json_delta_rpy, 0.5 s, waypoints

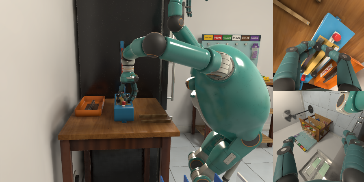R 120 -243 624, -49 -50 -71, 70 26 -66, 126, tips 0 -75 146, 12 74 147, -12 74 147. L 501 138 100, -1 1 -100, 74 67 0, 14, tips 0 16 145, 12 -16 146, -12 -14 146. Base. Camera 307 1211 381, 13 -97 -21, -99 -14 1

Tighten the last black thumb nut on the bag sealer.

{"right": {"position": {"x": -0.5, "y": -0.2, "z": 0.0}, "thumb": {"thumb_x": 0.0, "thumb_y": 0.1, "thumb_z": 0.0}}, "left": {"position": {"x": 0.5, "y": -2.3, "z": 0.0}, "rotation": {"roll": -0.5, "pitch": 0.2, "yaw": -68.9}, "grip": 0.00, "thumb": {"thumb_x": 0.0, "thumb_y": -13.2, "thumb_z": -5.4}, "index": {"index_x": 0.0, "index_y": 11.2, "index_z": -3.8}, "middle": {"middle_x": 0.0, "middle_y": 10.3, "middle_z": -3.6}}, "base": {"forward": 0.0, "left": 0.1, "turn_left": 0.0}}
